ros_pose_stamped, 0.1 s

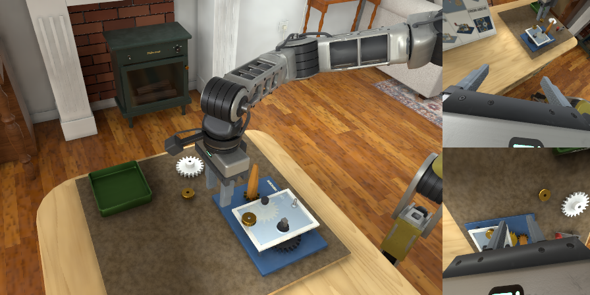R 509 -391 88, 1 -1 -100, -23 -97 0, 42. L 354 79 256, 41 -62 -67, -85 -52 -4, 110. Base. Camera 854 -58 601, -55 -53 -64, -72 69 4
right_pose: {position: {x: 0.5091, y: -0.3913, z: 0.0881}, orientation: {x: 0.993, y: -0.116, z: 0.003, w: 0.002}}
right_gripper: {position: 0.0425}
left_pose: {position: {x: 0.3538, y: 0.0786, z: 0.2556}, orientation: {x: 0.792, y: -0.455, z: 0.364, w: 0.184}}
left_gripper: {position: 0.1100}
base: {forward: 0.0000, left: 0.0000, turn_left: 0.000}

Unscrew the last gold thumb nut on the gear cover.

right_pose: {position: {x: 0.5058, y: -0.3682, z: 0.0921}, orientation: {x: 0.982, y: -0.189, z: 0.000, w: -0.001}}
left_pose: {position: {x: 0.3538, y: 0.0786, z: 0.2559}, orientation: {x: 0.792, y: -0.455, z: 0.364, w: 0.184}}
base: {forward: -0.0001, left: 0.0000, turn_left: 0.000}
